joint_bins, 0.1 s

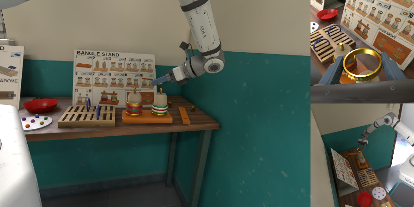R joints -2 56 79 58 83 39, 631 207 175, -32 83 -45, 92 38 5, 67. Torso joints 489. Base. Camera 164 -290 302, 64 70 -32, 75 -66 7

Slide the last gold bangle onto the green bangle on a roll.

130 134 122 133 135 131 146 128 128 128 128
